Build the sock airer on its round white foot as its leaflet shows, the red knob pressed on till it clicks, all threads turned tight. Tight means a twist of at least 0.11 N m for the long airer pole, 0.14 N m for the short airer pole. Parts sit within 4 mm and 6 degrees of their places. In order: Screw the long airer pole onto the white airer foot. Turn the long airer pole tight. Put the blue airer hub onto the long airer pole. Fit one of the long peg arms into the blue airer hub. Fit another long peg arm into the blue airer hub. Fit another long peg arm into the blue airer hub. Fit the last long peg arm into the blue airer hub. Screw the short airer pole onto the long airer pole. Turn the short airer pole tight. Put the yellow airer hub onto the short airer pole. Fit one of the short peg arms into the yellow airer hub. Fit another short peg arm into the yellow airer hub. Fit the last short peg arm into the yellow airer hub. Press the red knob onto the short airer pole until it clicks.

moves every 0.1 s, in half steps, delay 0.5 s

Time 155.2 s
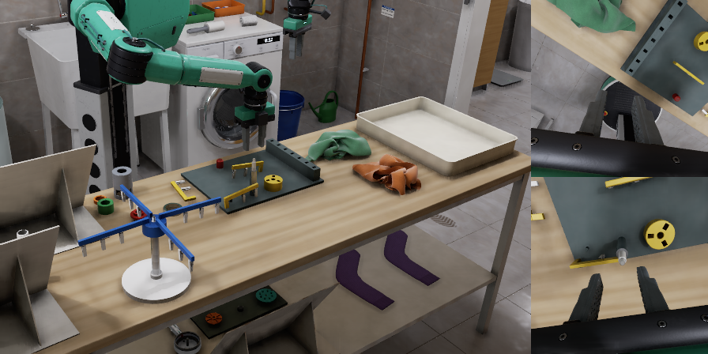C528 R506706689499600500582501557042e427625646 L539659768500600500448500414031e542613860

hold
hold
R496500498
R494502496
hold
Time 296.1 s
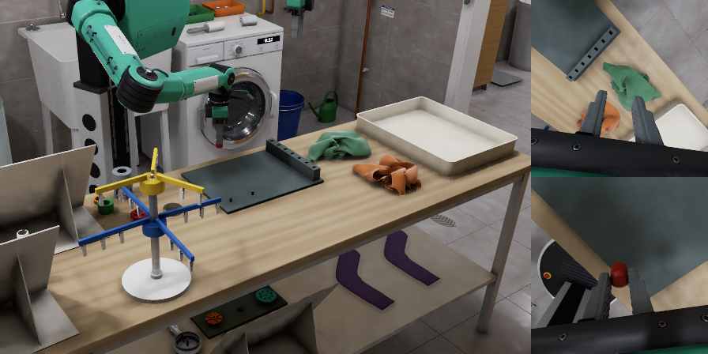C528 R477716727499600500507500400021e427644651 L539642768500600500534500594031e542606858

R478446401500510500500e417454471
R478446399498510500500
R478446397498512502500
R476450399500512502500
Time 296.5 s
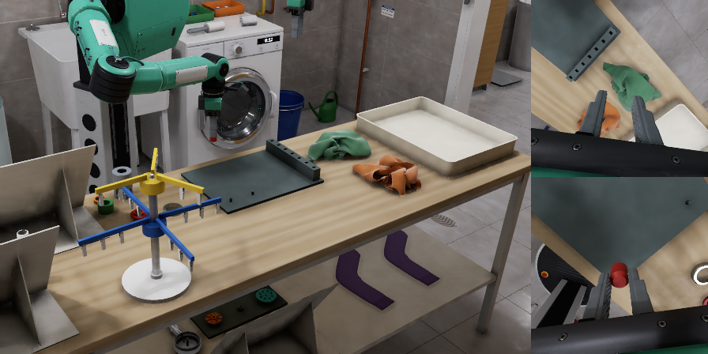C528 R473701704500600501500501400021e410633640 L538642768500600500534500594031e542605858

R478450397500512500500
R478450397498512500500
R478452397498512500500
R476454397500512500500e450478502 Le500500496
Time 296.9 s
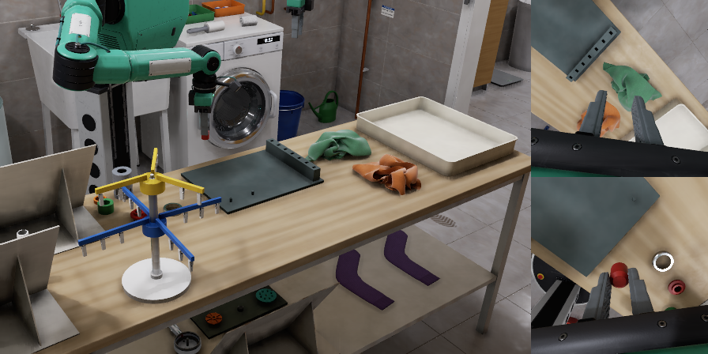C528 R468690684500600500492500400021e390624635 L538642768500600500534500594031e542605858

R476454395500512500500e458480504
R478452395498512500500e470488503
R478456397498512500500e476488501
R476458397498512500500e482486505
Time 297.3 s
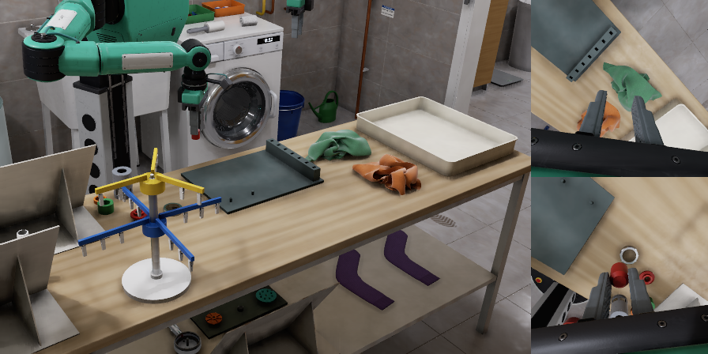C528 R463679658500600501482501402021e374619634 L538642768500600500534500594031e542605858

R478458395498512500500e490492500
R476458393498512500500e500496500
R476460395498510500500e506492500
R478464395498510500500e516492497
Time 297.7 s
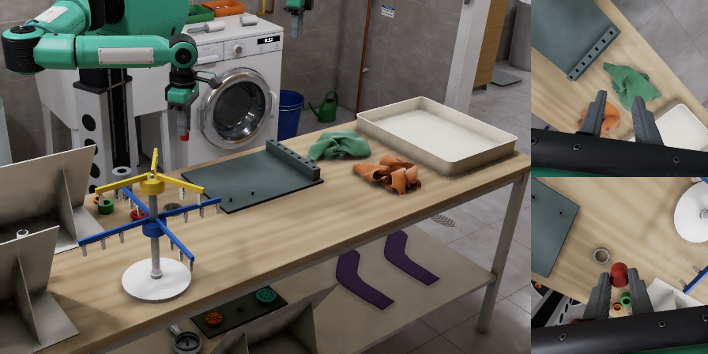C528 R458670636500600501474501403021e365616635 L538642768500600500534500594031e542605859

R478468393498508500500e522494497
R478472395498508500500e534490495
R480484409498508500500
R485496427
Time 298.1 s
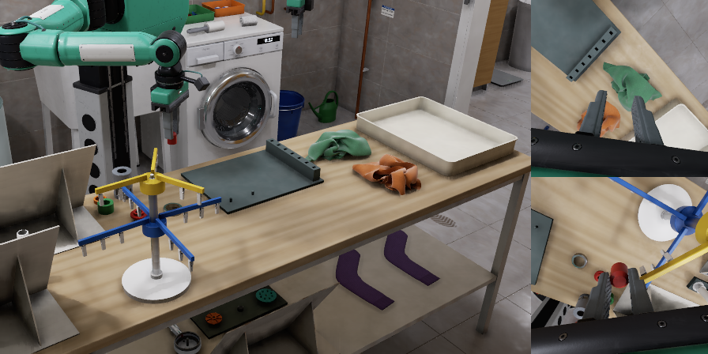C528 R453661612500600501466501406021e363614636 L538642768500600500534500594031e542605859

R490508452498502500500
R495516476498502500500
R500512492
R500504500
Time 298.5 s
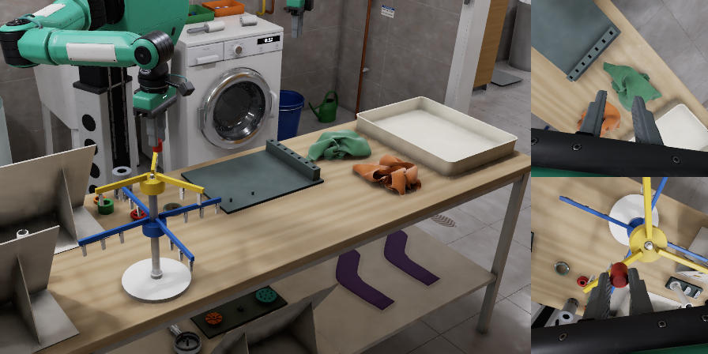C528 R448656587500600501459501409021e368612635 L538642768500600500534500594031e542605859

hold
hold
hold
hold
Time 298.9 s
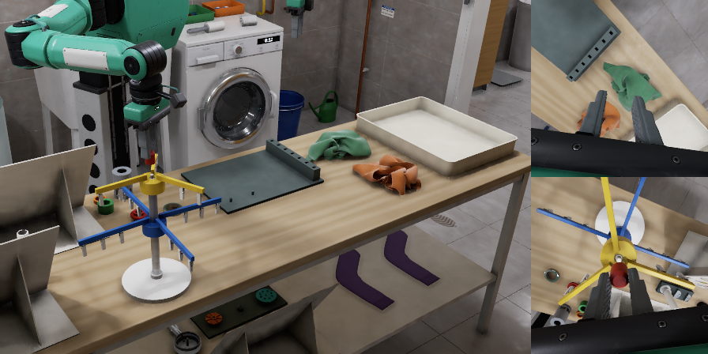C528 R447659581500600501458501409021e370613635 L538642768500600500534500594031e542605859

R500496506
R500496508
hold
R500496504
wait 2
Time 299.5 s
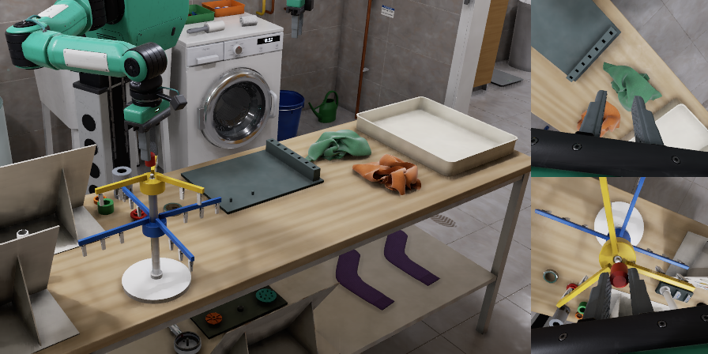C528 R447659581500600500458500409021e370613635 L538642768500600500534500594031e542605859

R498498504
R498502504
R500506504
R500508504
R500508504
R500506504
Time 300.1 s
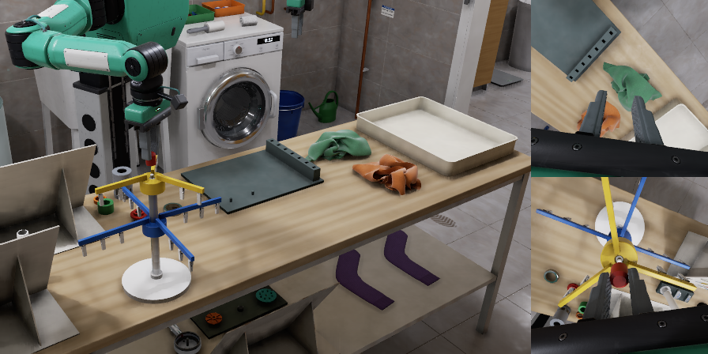C528 R447659581500600500458500409021e370613635 L538642768500600500534500594031e542605859

R498506504
R498508502
R498508502
R500506504
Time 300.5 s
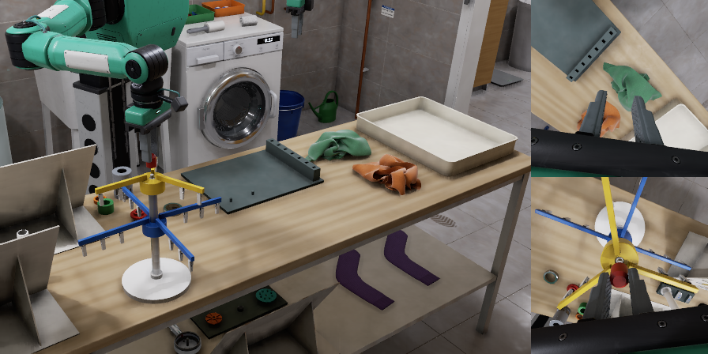C528 R447661582500600500458500409021e370613635 L538642768500600500534500594031e542605859

R500506504
R500506504
R498506504
R498508502
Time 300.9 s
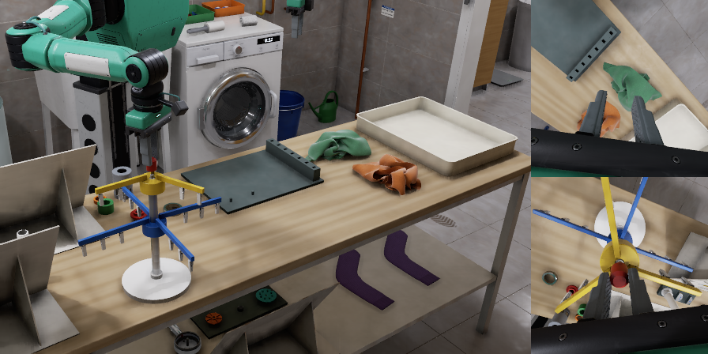C528 R447663581500600500458500409021e370614635 L538642768500600500534500594031e542605859

R498508502
R500506504
R500506504
R500508504
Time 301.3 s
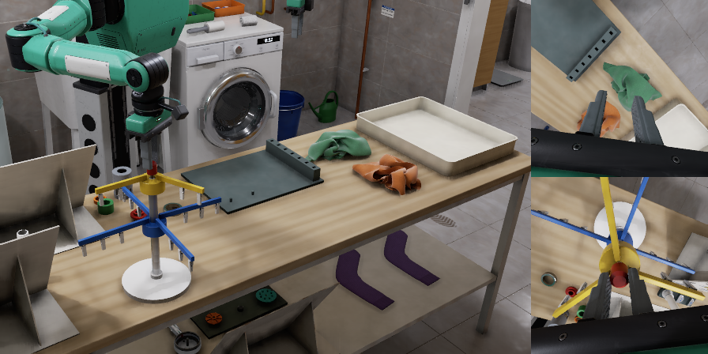C528 R447666582500600500458500409021e370615635 L538642768500600500534500594031e542605859

R498508504
R500498502
R500498502
hold
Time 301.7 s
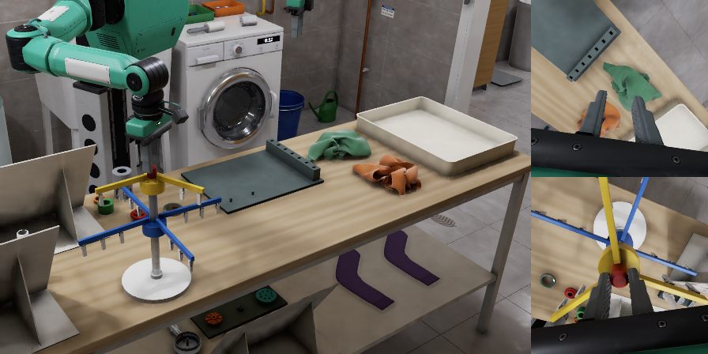C528 R447668581500600500458500409021e370615635 L538642768500600500534500594031e542605859

hold
hold
hold
R498502504
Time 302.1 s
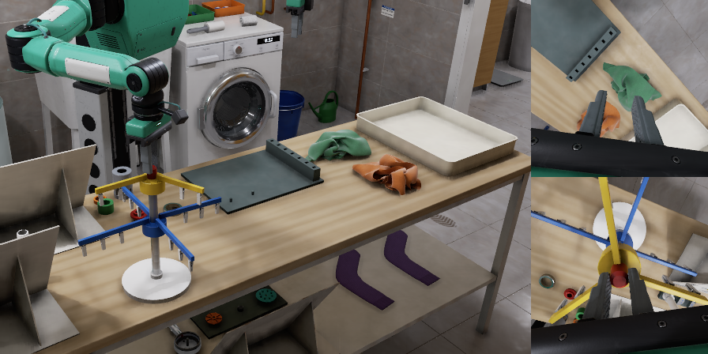C528 R447668581500600500458500409021e370615635 L538642768500600500534500594031e542605858

R498508504
R500512504
R500518504
R500520502
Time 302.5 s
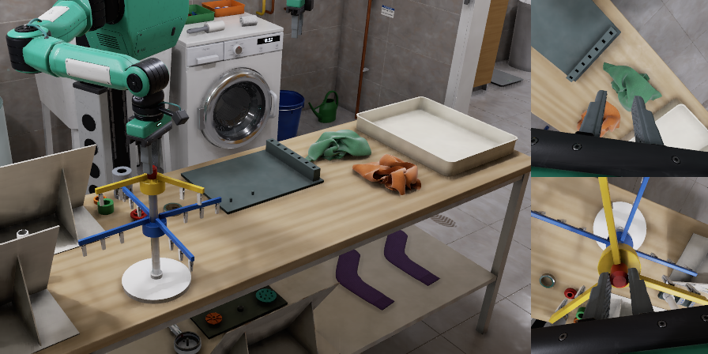C528 R447668581500600500458500409021e370615635 L538642768500600500534500594031e542605859

R500522502
hold
R498520504
R498514504
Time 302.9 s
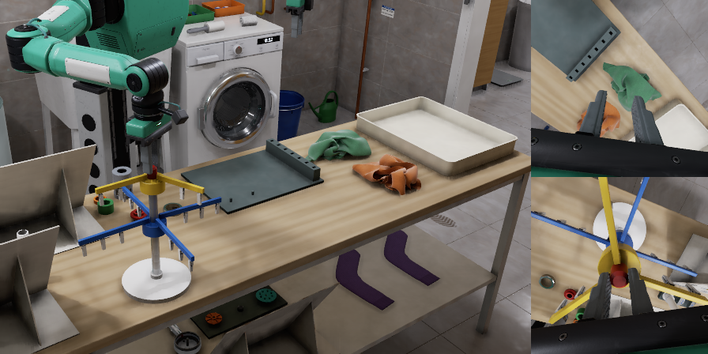C528 R447668582500600499458500409021e370615635 L538641768500600500534500594031e542605858

R498506502
R498500504
R498494504
hold
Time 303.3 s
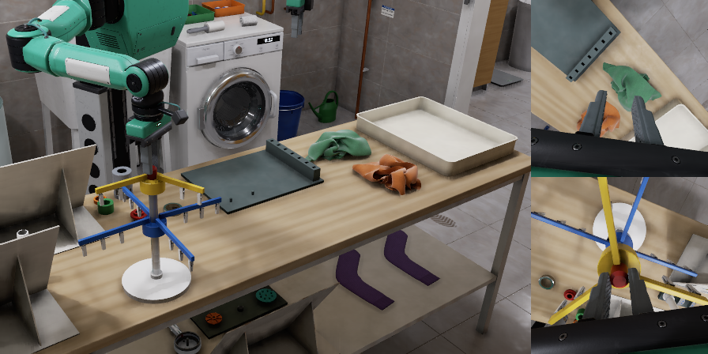C528 R447668582500600499458500409021e370616635 L538642768500600500534500594031e542605858

hold
hold
hold
R500492504500500500517
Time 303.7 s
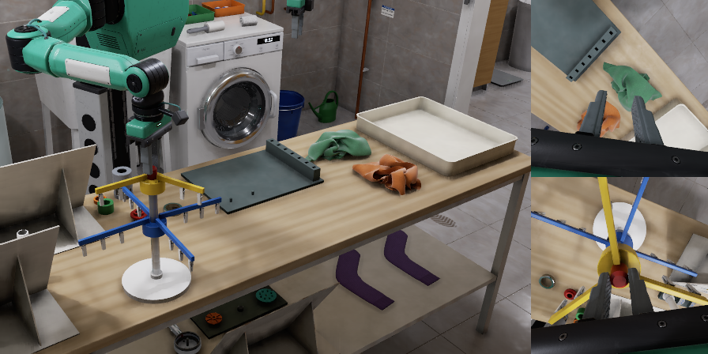C528 R447668581500600500458500409021e370616635 L538642768500600500534500594031e542605858

hold
hold
R498498504
R498498504
R498488502
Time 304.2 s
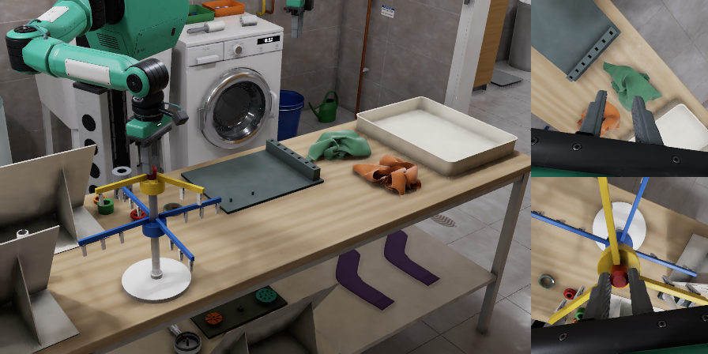C528 R447668581500600500458500409036e370615635 L538642768500600500534500594031e542605859

R498474504
R498454508
R493440516
R484434539
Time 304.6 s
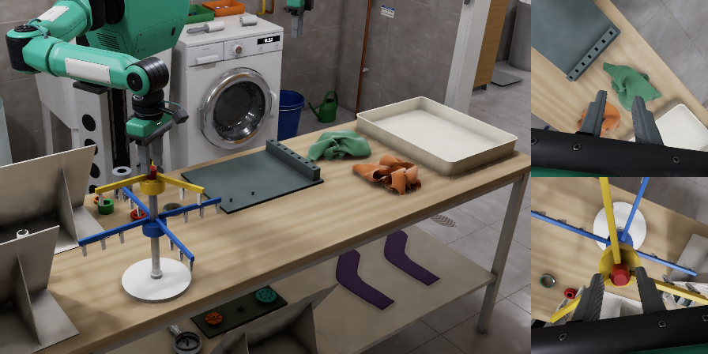C528 R447667582500600500458500409038e370615635 L538642768500600500534500594031e542605859

R473438563
R463450580
R460468590
R458480594
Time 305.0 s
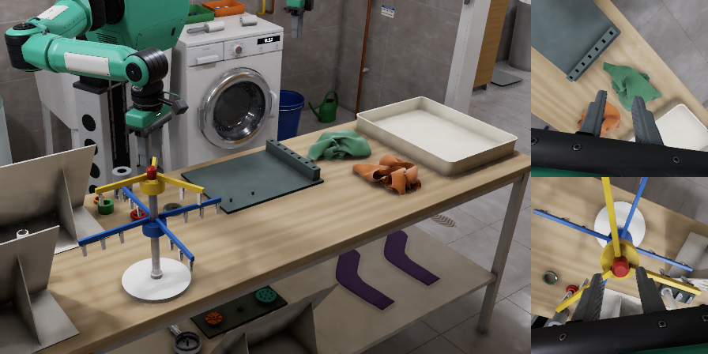C528 R447658583500600500458500409038e369613635 L538642768500600500534500594031e542605859

R460486594
R463488584
R471490569
R478492551
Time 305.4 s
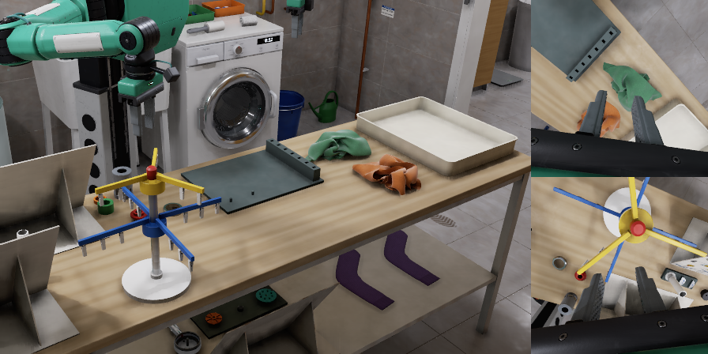C528 R440648599500600499458499409038e356612637 L538642768500600500534500594031e542605859

R485494535
R493498518
hold
R498498504
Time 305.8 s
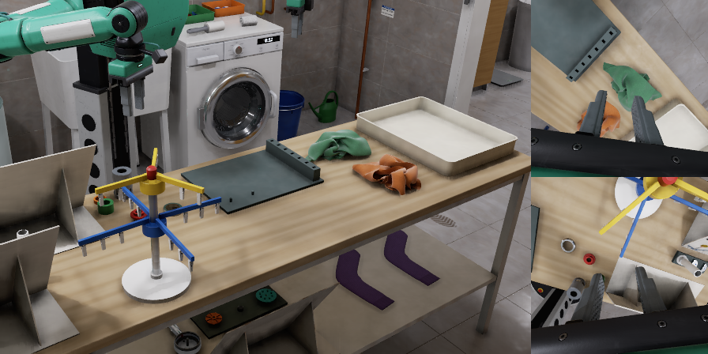C528 R431645618500600499458499409038e345613641 L538642768500600500534500594031e542605859

hold
hold
hold
hold
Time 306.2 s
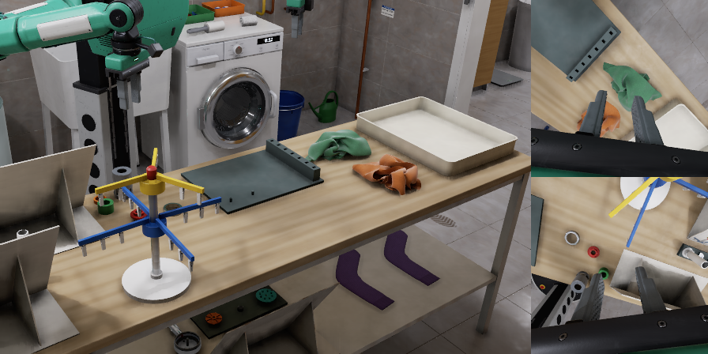C528 R430645620500600500458500409038e342613641 L538642768500600500534500594031e542605858

hold
hold
hold
R500498504
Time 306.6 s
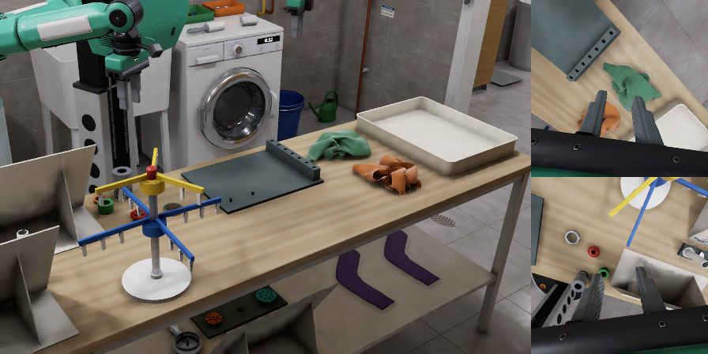C528 R430645621500600500458500409038e342613641 L538642768500600500534500594031e542605858

hold
hold
hold
hold
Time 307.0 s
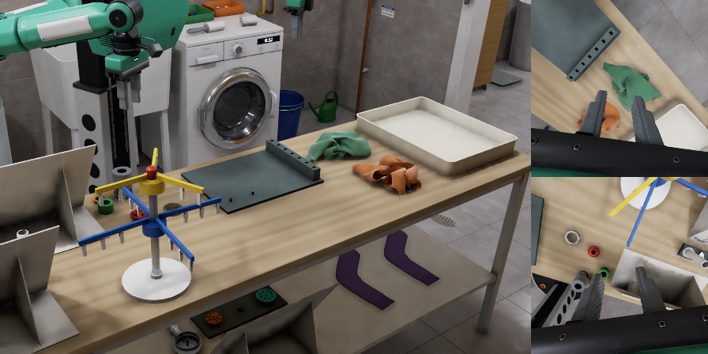C528 R430645620500600500458500409038e342613641 L538642768500600500534500594031e542605858

done
